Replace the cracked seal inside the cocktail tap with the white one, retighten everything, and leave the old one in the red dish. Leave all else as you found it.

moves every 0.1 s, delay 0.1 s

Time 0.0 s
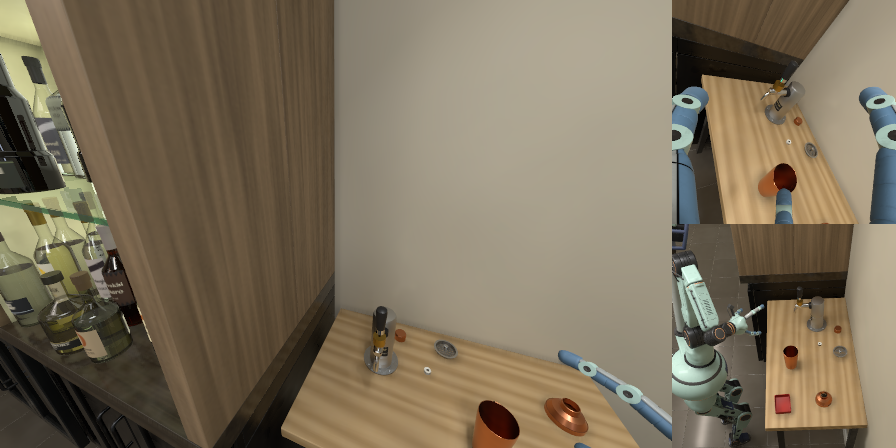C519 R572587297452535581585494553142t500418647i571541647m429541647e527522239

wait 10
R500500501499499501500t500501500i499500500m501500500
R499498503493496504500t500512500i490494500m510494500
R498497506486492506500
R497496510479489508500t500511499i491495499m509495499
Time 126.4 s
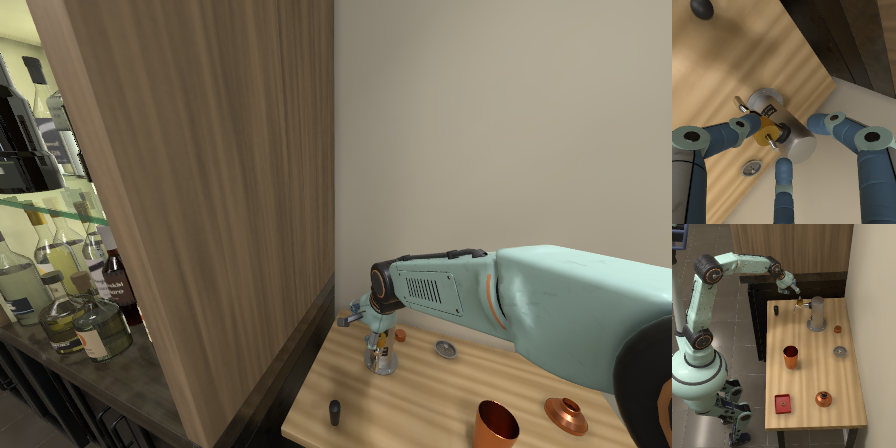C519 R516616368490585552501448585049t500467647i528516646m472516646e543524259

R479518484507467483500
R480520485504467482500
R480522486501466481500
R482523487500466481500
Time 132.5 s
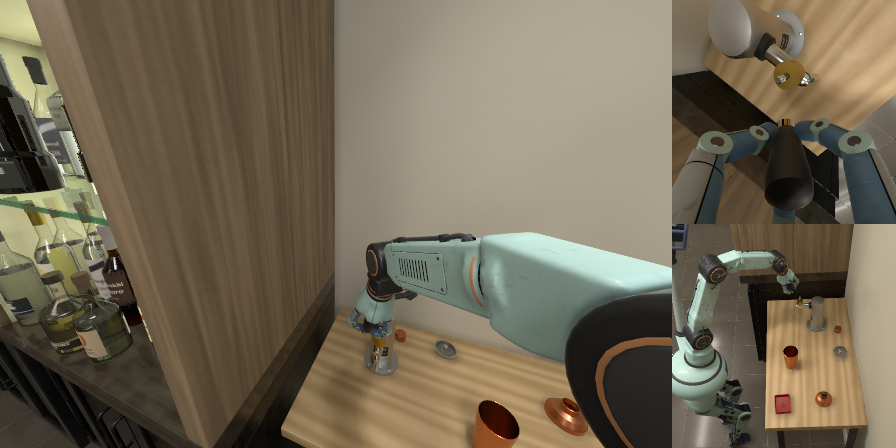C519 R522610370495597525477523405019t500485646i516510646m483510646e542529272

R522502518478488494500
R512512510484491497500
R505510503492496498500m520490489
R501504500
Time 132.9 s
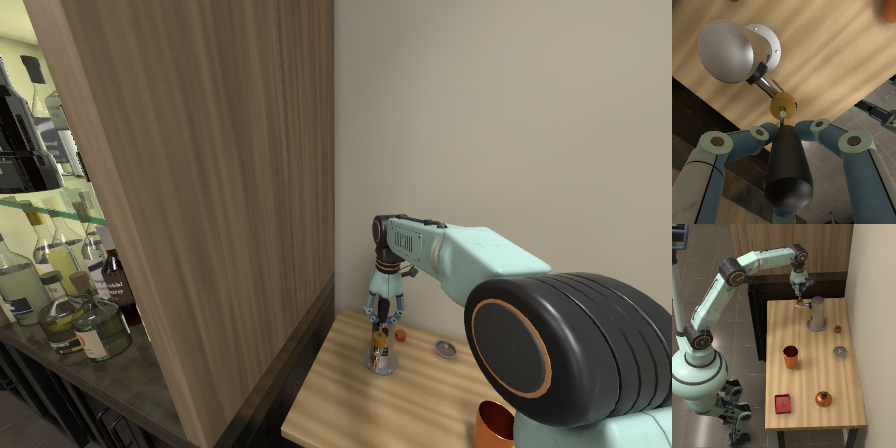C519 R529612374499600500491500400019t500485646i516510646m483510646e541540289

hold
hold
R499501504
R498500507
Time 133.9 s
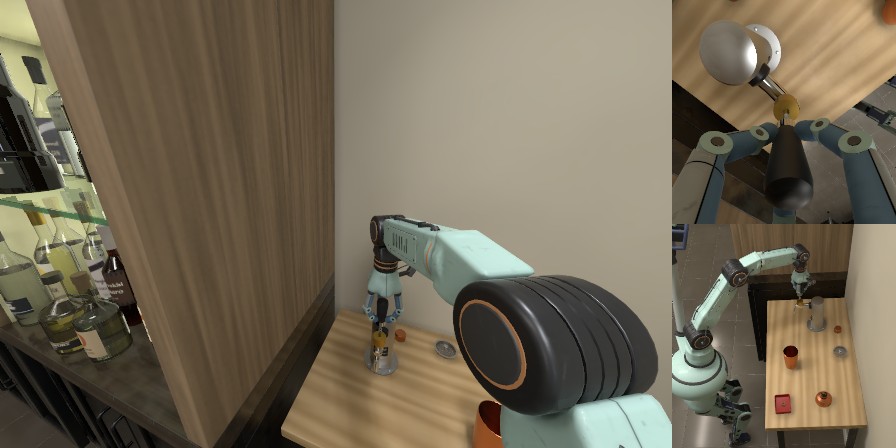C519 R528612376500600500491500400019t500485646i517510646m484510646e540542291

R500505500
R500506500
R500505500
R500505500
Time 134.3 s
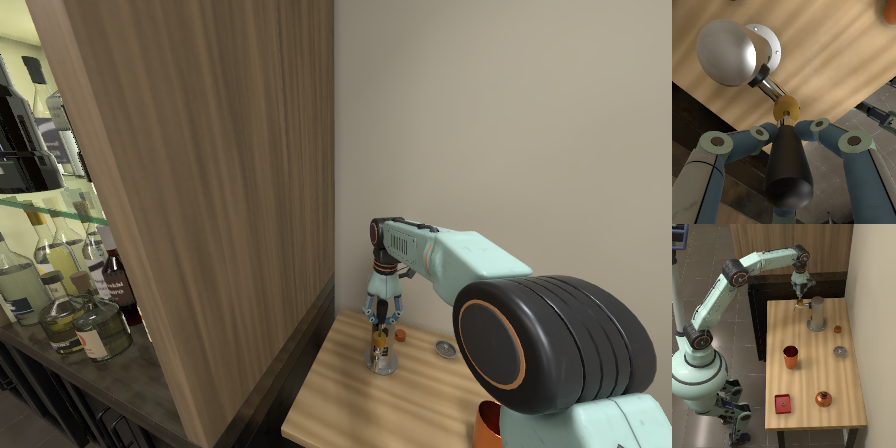C519 R528614376500600500491500400019t500485646i517510646m484510646e540542291

R500505500
R500505500
R500505500
hold
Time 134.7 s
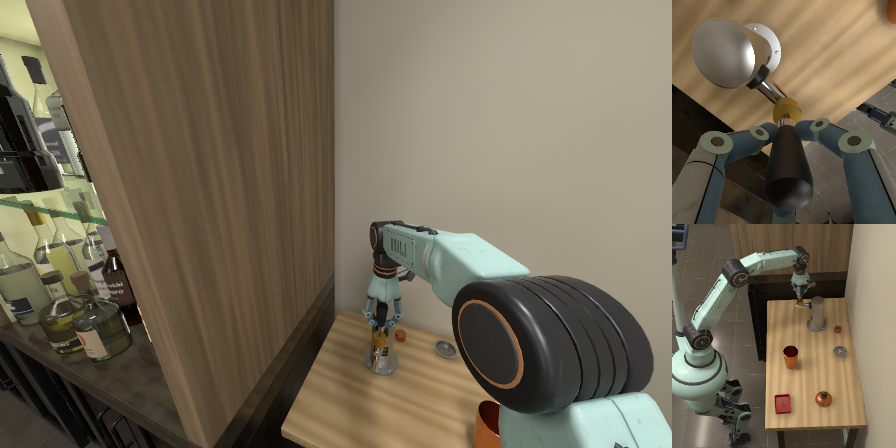C519 R528616376500600500491500400019t500485646i517510646m484510646e540542291

hold
hold
R500502500
R500503500
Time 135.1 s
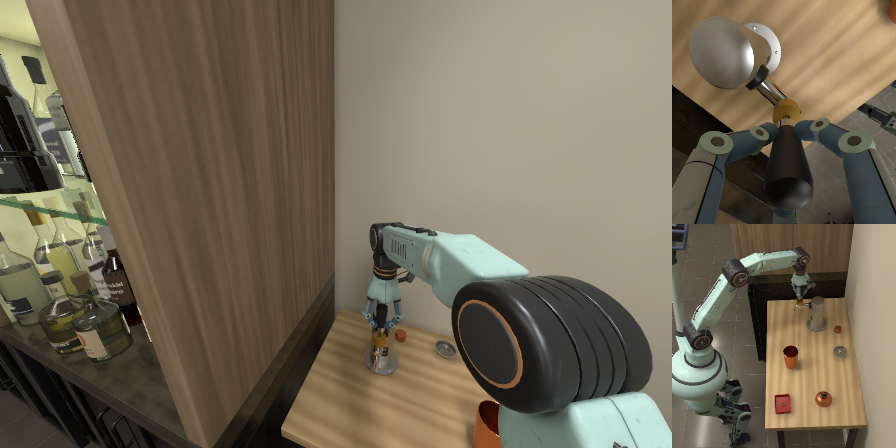C519 R528617376500600500491500400019t500485646i517510646m484510646e540542291

R500502500500506500500
R500501500500515500500
R500500500500530500500
R500500500500544500500
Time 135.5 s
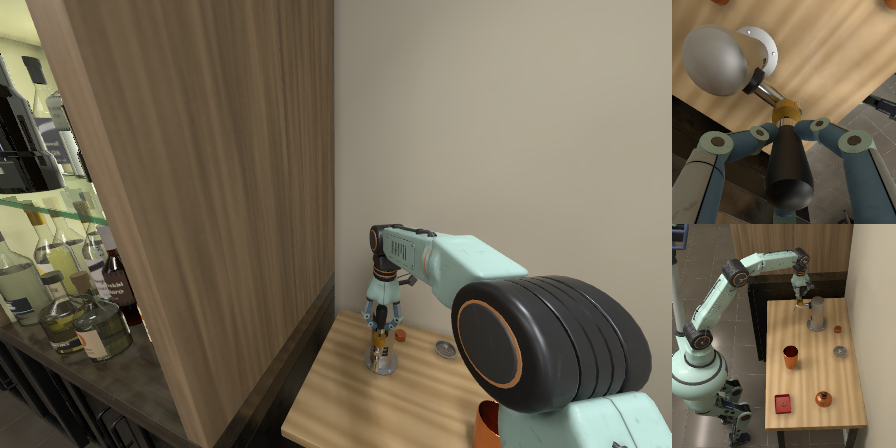C519 R528618376500600500467500406019t500485646i517510646m484511646e540542291

R500500500500551500500
R499500500500552500500
R499500501500552500500t500515492i478490488m518489490
R499500501500552500500
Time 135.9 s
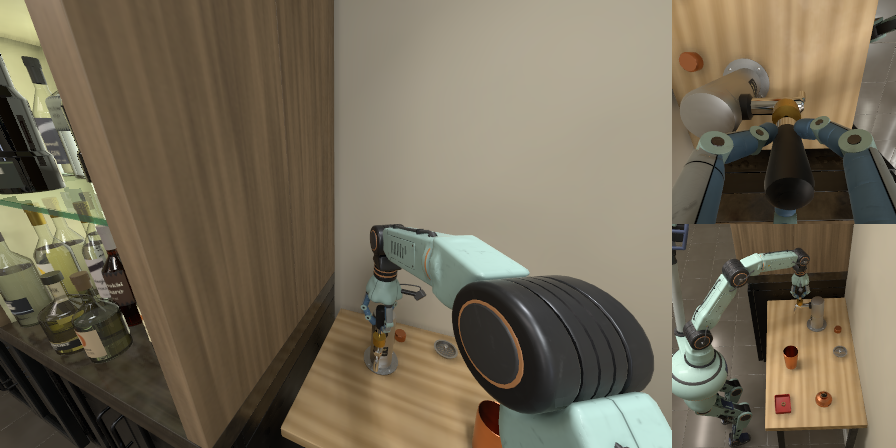C519 R528618376500600500411500455019t500485646i518509646m485511646e540542291

R498500501500553500500
R498500501500552500500i477491488m516488490
R498500502500551500500
R498500502500552500500
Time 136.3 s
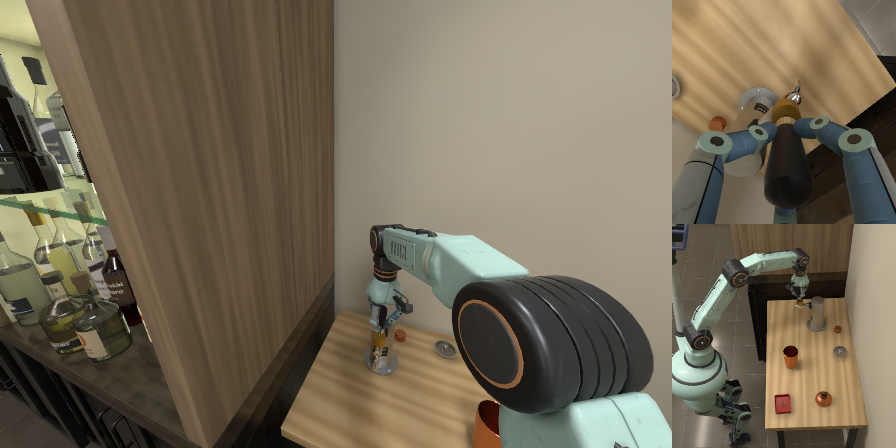C519 R528618376500600500405500531020t500484647i518508646m485510646e540542292

R498500502500553500500i476493487
R498500503501552500500
R498500503501552500500
R499500503500551500500
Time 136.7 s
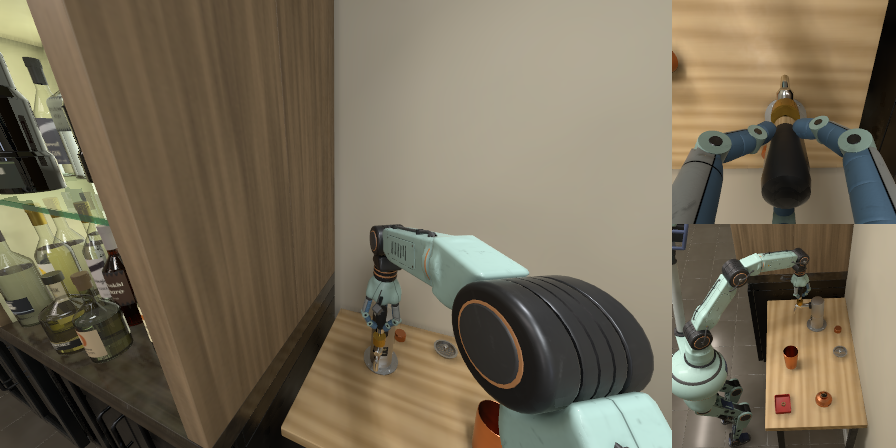C519 R528618376500600500455500589020t500483647i517508646m485508646e540542292

R499500504500552500500
R499500504501552500500
R499500504501551500500t501518491i478494489m517492491
R500500504501552500500
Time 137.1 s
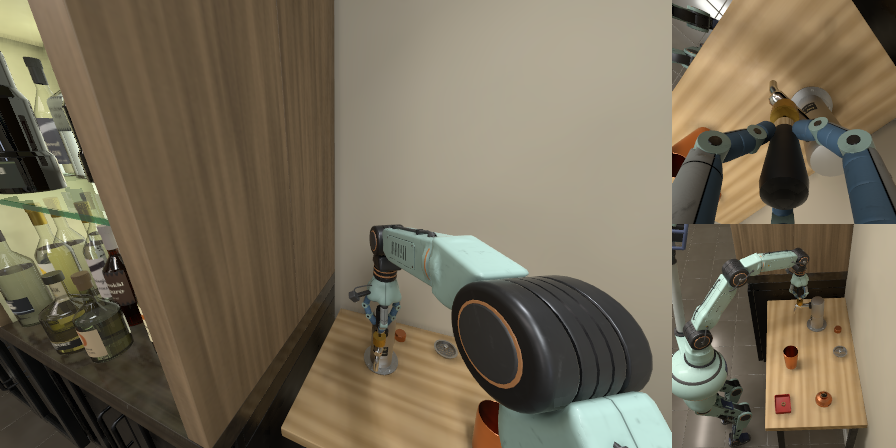C519 R528618376500600499531501595020t500483647i516508646m483507646e540542292

R500500504501552499500
R501500504501552499500
R501500504501552500500i481492490m520493490
R502500503501551500500
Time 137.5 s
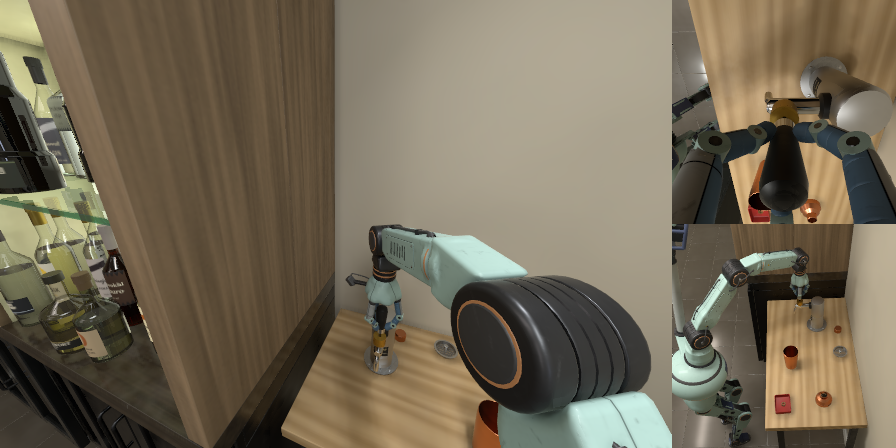C519 R528618376500600500589500546020t500484647i514510646m482507646e540542292

R502500503500552500500
R502500503500553500500i483490490m521493489
R502500502501552499500
R502500502501552499500
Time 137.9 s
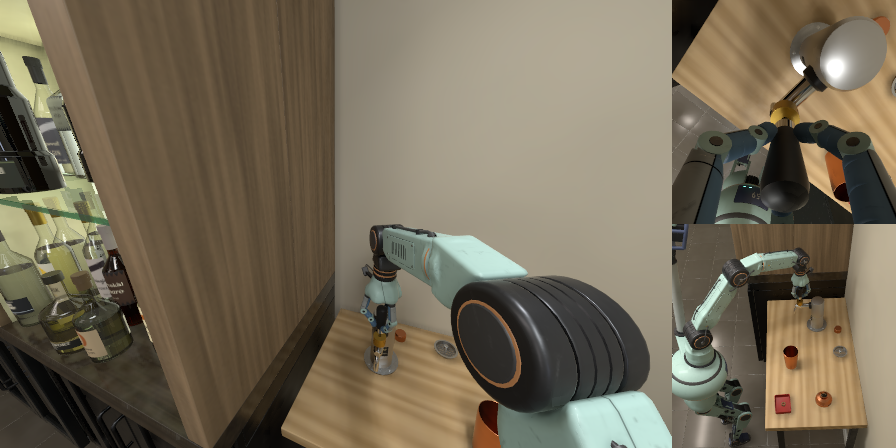C519 R528618376500600500595500470019t500484647i515510646m482508646e540542292

R502500502500552499500
R502500502500551500500
R501500501500544500500i483488489m522493488
R501500501500535499500
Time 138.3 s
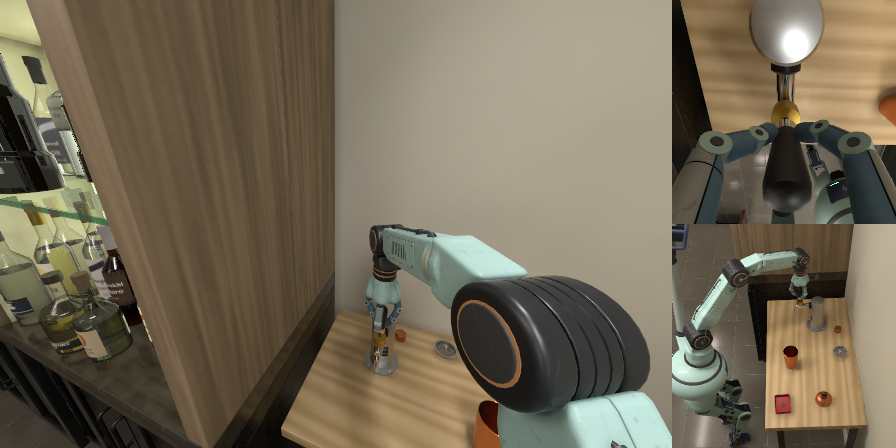C519 R528618376499600500551500414019t500485646i515511646m482509646e540543292

R501500501500519499500
hold
Ri480488488m520490489
hold
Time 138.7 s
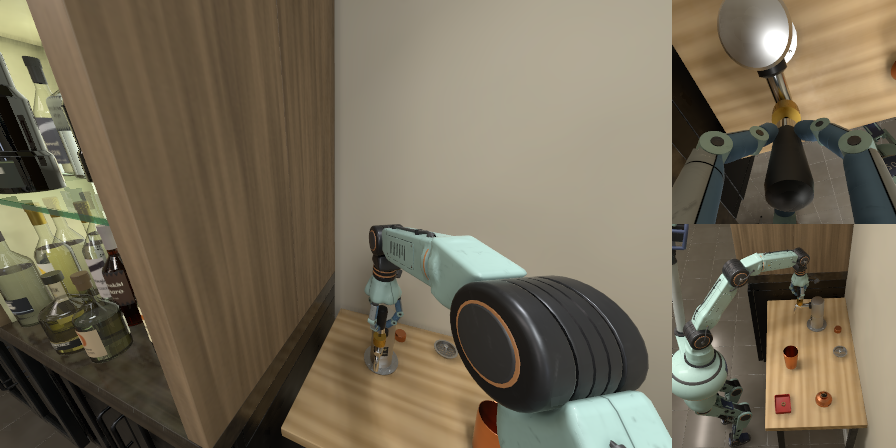C519 R528618376500600500535500406019t500486646i517510646m484511646e540543292

Rt500512494i484491492m515492492
R501500500500495500500t500504498i495497498m505497498
R501500500500486500500t500499500i501500500m499501500
R501500500500469500500t500497500i503501500m498502500
R501500500500453500500t500495500i505502500m497503500
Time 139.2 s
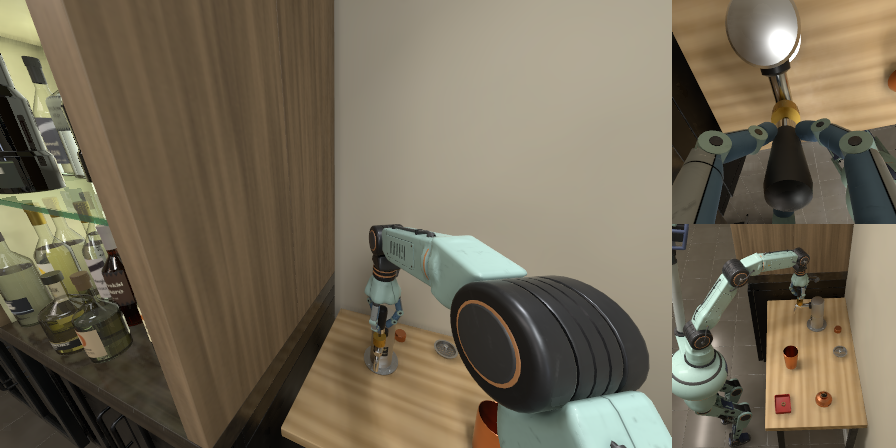C519 R528618376500600500556500417024t500483647i518511646m480511647e540543292

R501500500500446501500t500492500i506502500m496504500
R500500500500444501500t500492500i502501500m496503500
R500500500500444500500t500496500m498501500
R500500500500445500500m501499500
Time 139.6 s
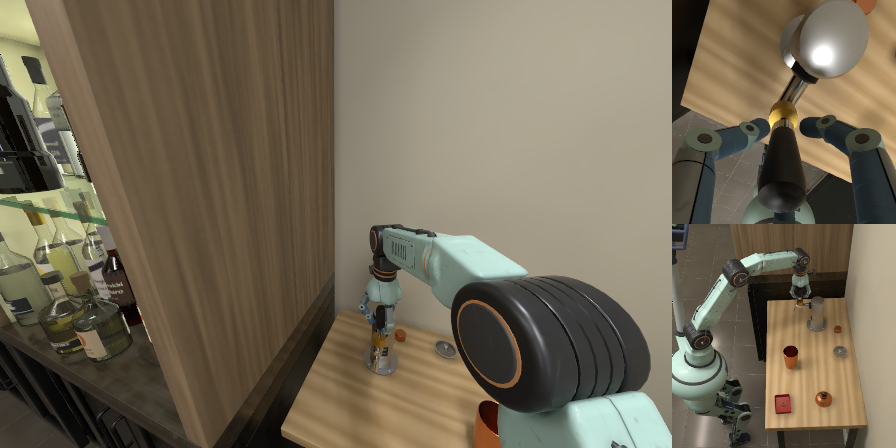C519 R528618376500600500599500485035t500475647i522512646m477514647e540543291

R500500500500444501500m502498500
R500500500500444501500
R500500499500446500500
R500500499500445500500
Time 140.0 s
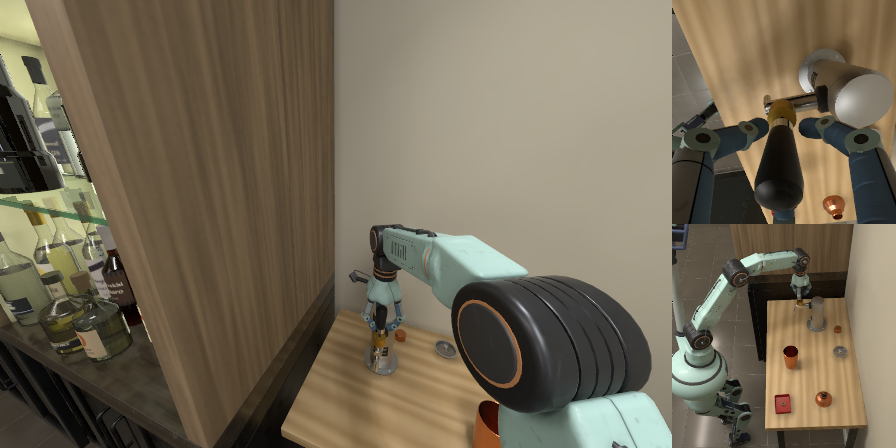C519 R528618376500600500578500563033t500475646i521512646m479512647e540542291

R500500500500445500500
R500500500500445500500
R500500500500445501500
R500500500500445501500
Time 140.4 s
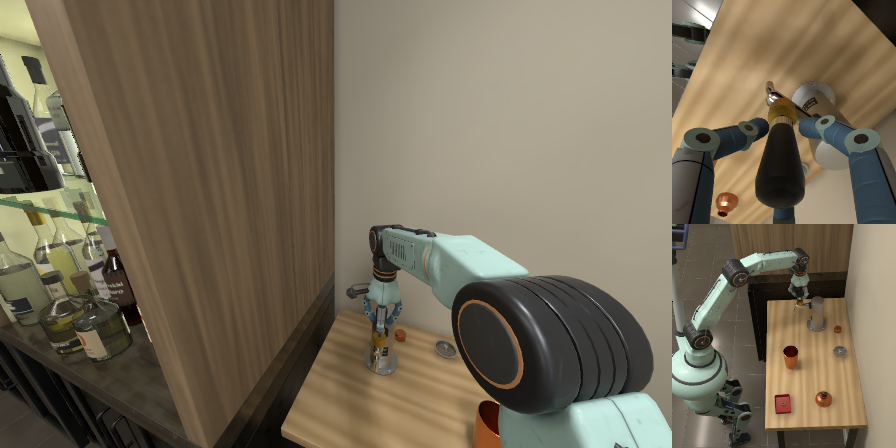C519 R528618376500600500506500600033t500475646i521512646m479512647e540542291

R500500500500445500500
R500500500500444500500
R500500500500445500500
R500500500500444500500
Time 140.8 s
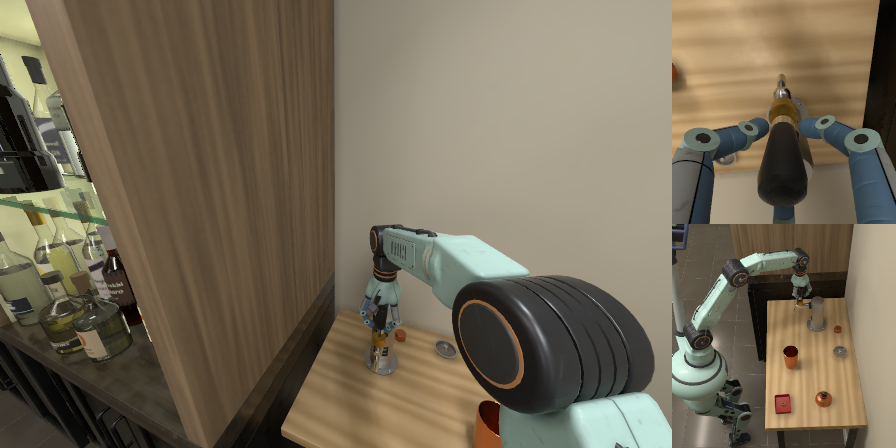C519 R528618376500600500430500571033t500475646i521512646m479512647e540542291

R500500499500444500500
R500500499500445500500
R500500500500446500500
R500500500500444500500
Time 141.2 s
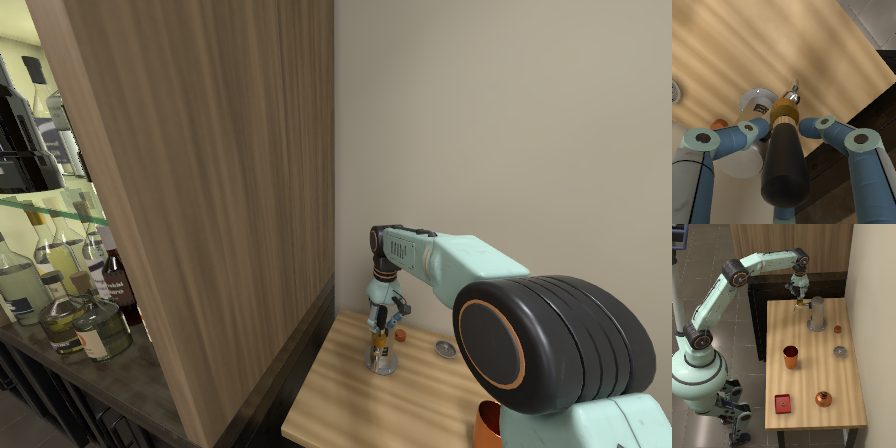C519 R528618376500600500400500496033t500475646i521512646m479512647e540542291

R500500500500445500500
R500500500500445500500m501500500
R500500500500445500500t500505499i495497498m506497498
R500500500500445501500t500505500i496498500m504498500
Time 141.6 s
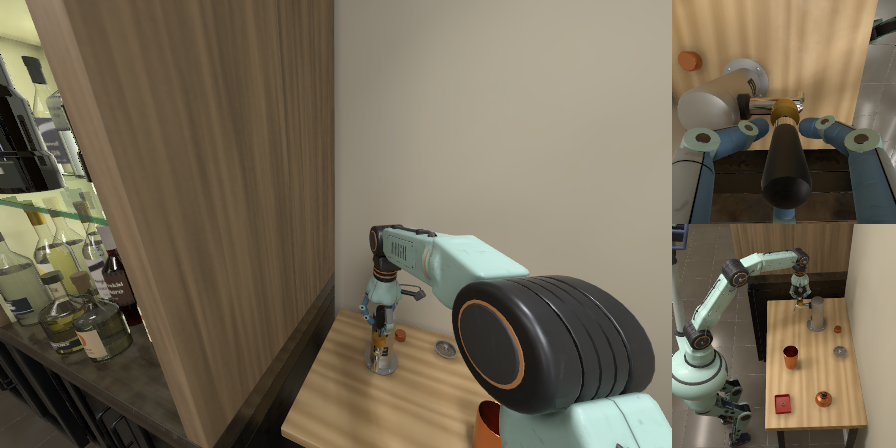C519 R528618376500600500436500423031t500476646i520512646m480512646e540542291

R500500499500448501500m504498500
R500500499500457500500t500504501i502501501m502498501
R500500500t500504500m499500500
R500500500500504500500t500501500i499499500m501499500
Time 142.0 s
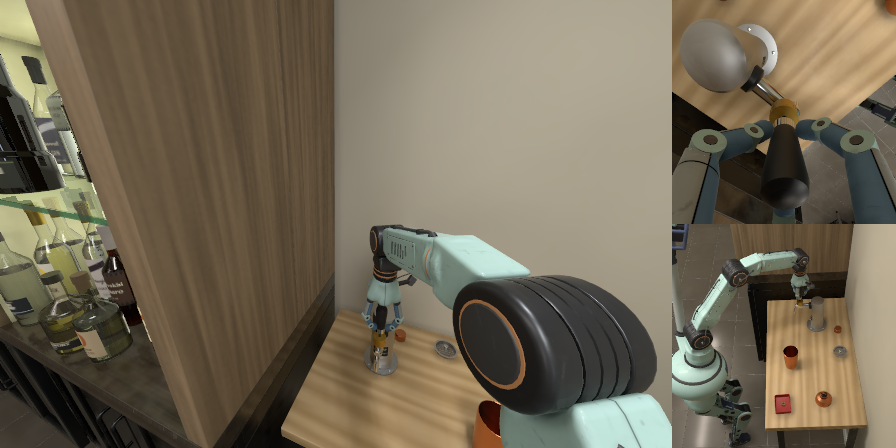C519 R528618376500600500489500401025t500481647i519511646m482510647e540542291

R500500500500529500500t500505497i491495497m508496496
R500500500500546500500t500508496i488493495m512493495
R500500500500553500500t500507497i491495496m509494496
R500500500500555499500t500508496i489495495m510493495
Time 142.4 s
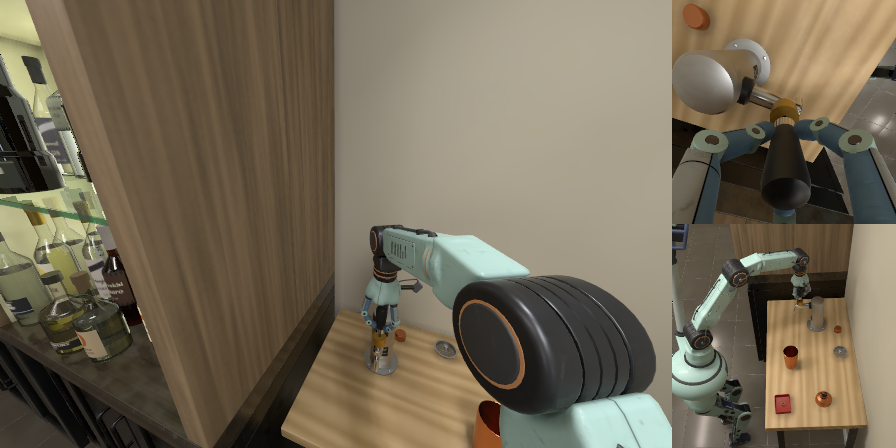C519 R528618376500600500436500423021t500482646i517509646m484510646e540542291

R500500500500556499500t500509496i487494494m511492494
R500500500500556500500t500511495i485493493m513491493
R500500500500556500500t500512494i483492491m514490491
R500500500500556500500t500513493i482492490m516489490
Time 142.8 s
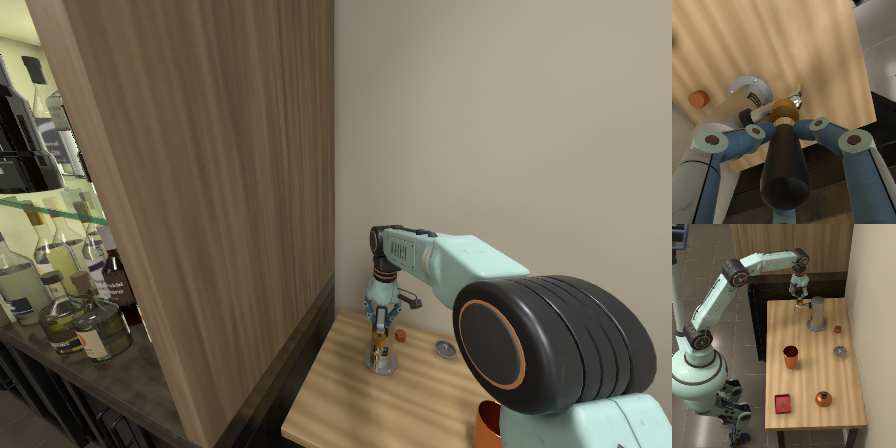C519 R528618376500600500400500497020t500482646i517509646m485509646e540542291

R500500500500555500500
R500499500500555500500
R500499500500556500500
R500499500500556500500
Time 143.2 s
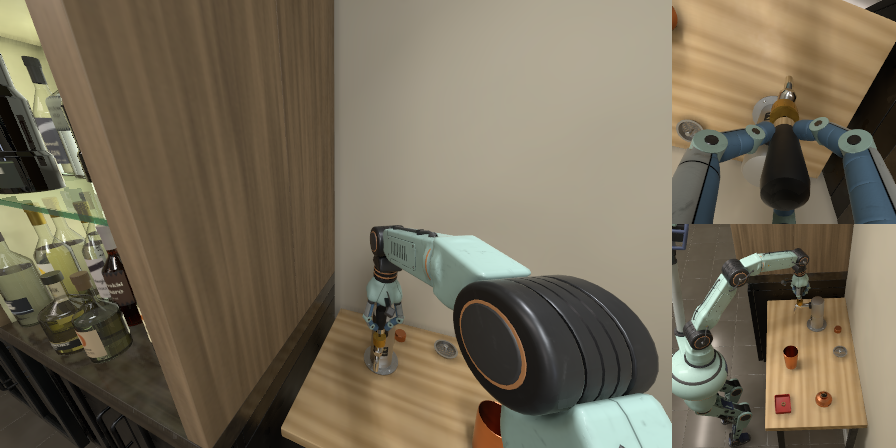C519 R528619375500600500431500572020t500482646i517508646m485509646e540542291

R500499500500555500500
R500499501500556499500
R500499501500556499500
R500499501500556500500
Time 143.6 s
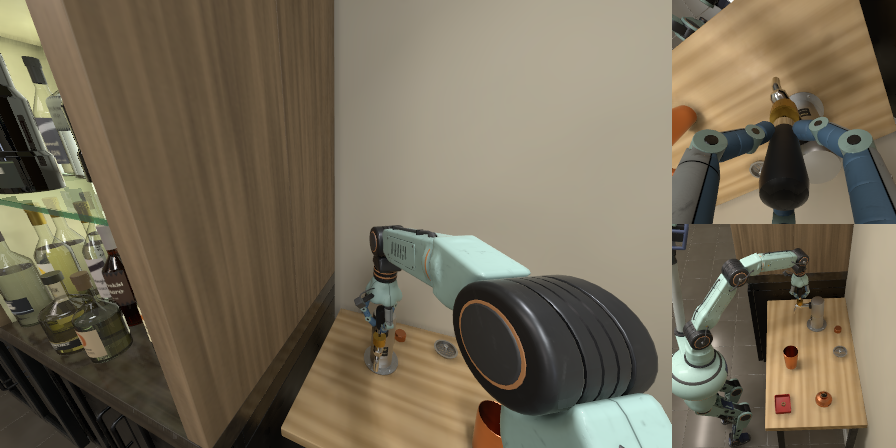C519 R528619375500600500507500600020t500482646i516508645m484508646e540542291

R500499500500555500500
R500499500500556500500
R500499501500555500500
R500499501500555500500
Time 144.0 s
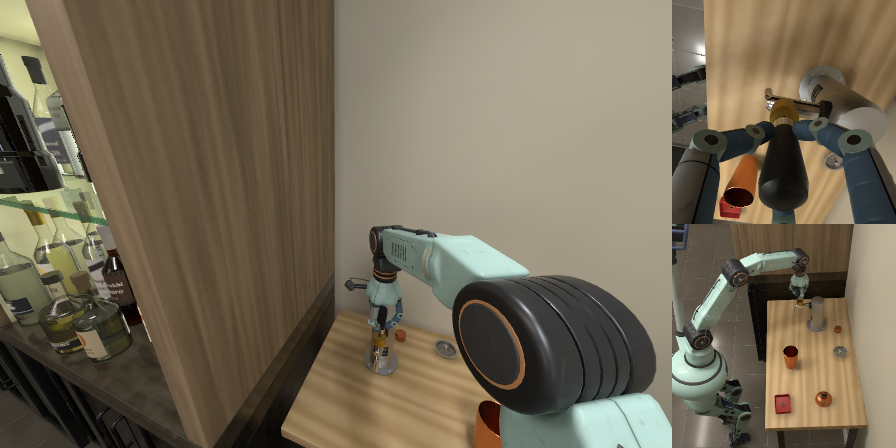C519 R528619375500600500578500563020t500482646i516508645m484508646e540542291

R500499501500556500500
R500499501500555500500m516489491
R500499501500555499500
R500499500500556499500
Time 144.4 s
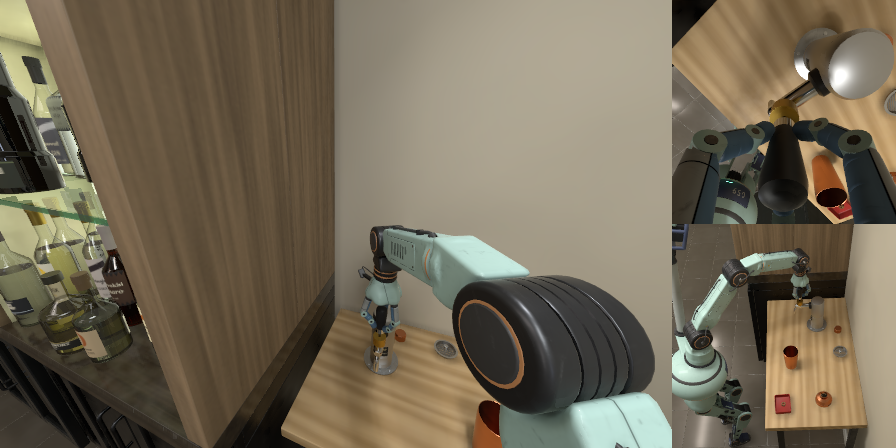C519 R528619376500600499599500484020t500482646i516509645m484508646e540542291

R500499500501555499500
R500499500501555500500
R500499500500551500500
R500499501500545500500
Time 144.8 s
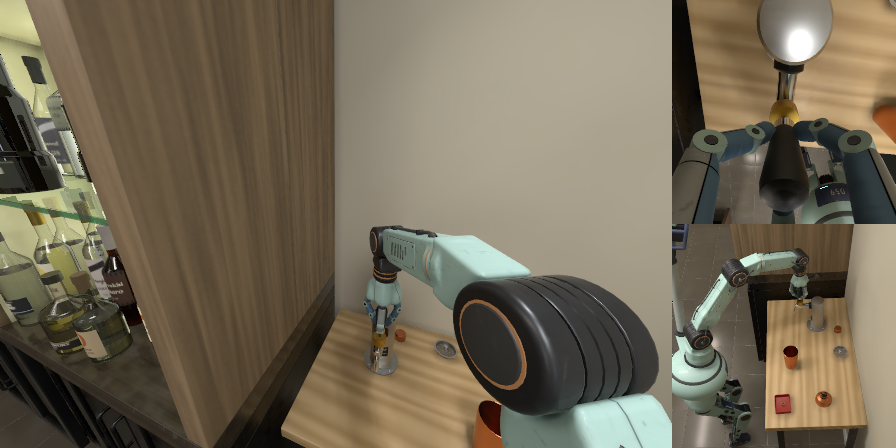C519 R528619375500600500556500417020t500482646i516509645m484508646e540542291

R500499501500527500500
R500499500
hold
Rt500508497i489495495m511492494
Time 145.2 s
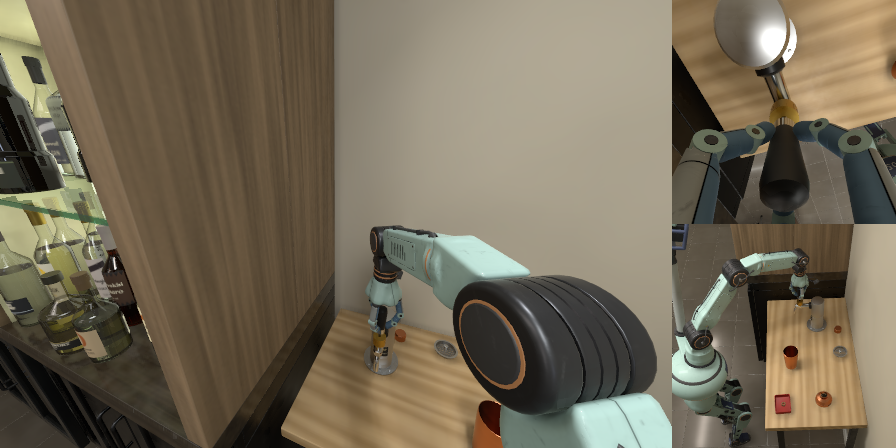C519 R528619375499600500535500406020t500482645i516509645m484508646e540542291

Rt500506497i492496496m508494495
R500499500500495500500t500502499i497498499m503498499
R500500500500487500500t500499500i501500500m499500500
R500500500500469500500t500497500i502501500m498502500
R500500500500454500500t500496500i504502500m497503500
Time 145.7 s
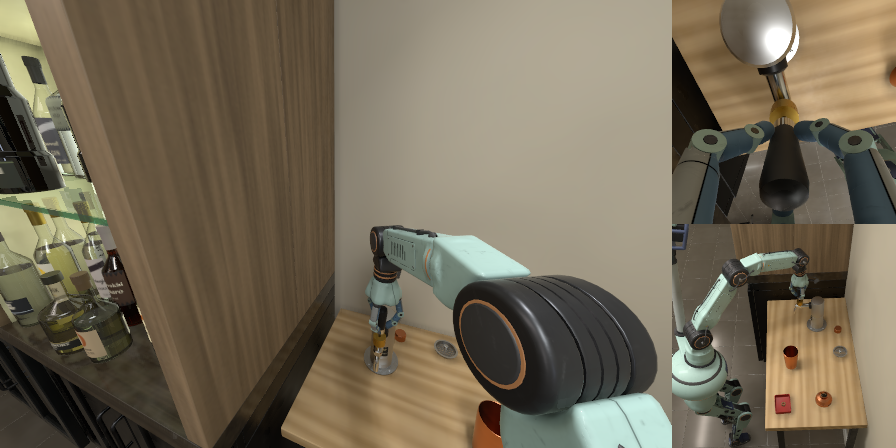C519 R528619375499600500549500413023t500481646i517510646m482508646e540542291

R500500500500446500500
R500500500500444500500m497502500
R500500500500445500500t500498500i502501500
R500500500500445501500t500498500m499501500
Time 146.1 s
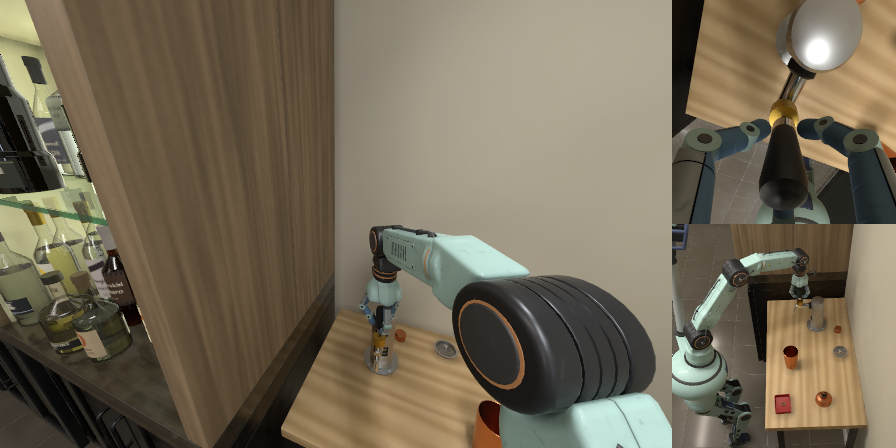C519 R528618376500600500597500475031t500477646i520512646m479511646e540542291

R500500500500444501500m499501500
R501500500500445500500i501501501
R500500500500445500500t500499501
R500500500500445500500
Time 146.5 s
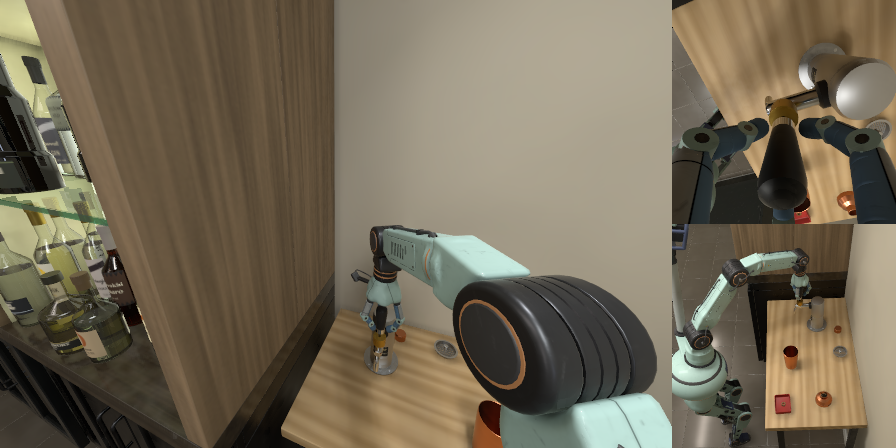C519 R528618376500600500583500555034t500475646i521513646m478512646e540542291

R500500500500446500500
R500500500500444501500
R500500500500445501500
R500500500500445500500
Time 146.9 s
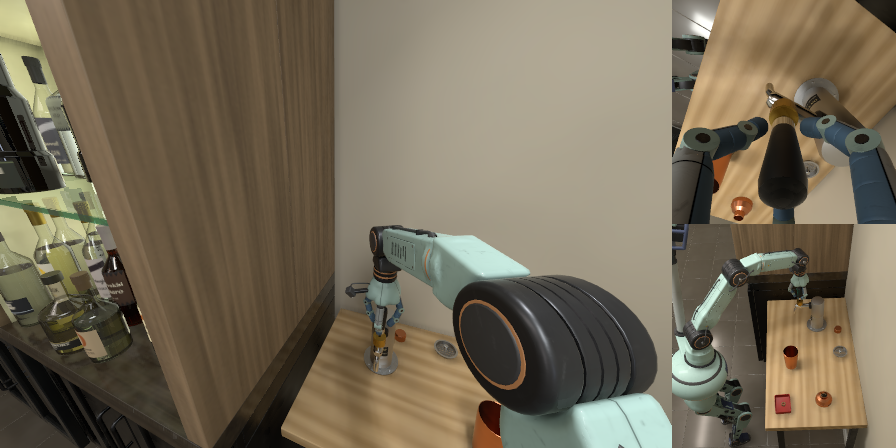C519 R528619376499600500516500599035t500474647i522513647m478512646e541542291

R500500500500444500500
R500500500500445500500
R500500500500444500500
R500500500500445500500
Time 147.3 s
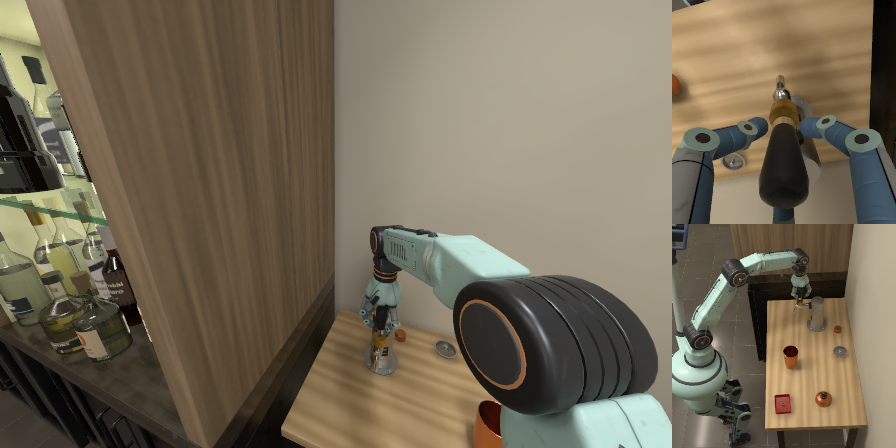C519 R528619376500600500438500579035t500474647i522513647m478512646e540542291

R500500500500444500500
R500500500500444500500
R500500500500444500500
R500500500500444500500
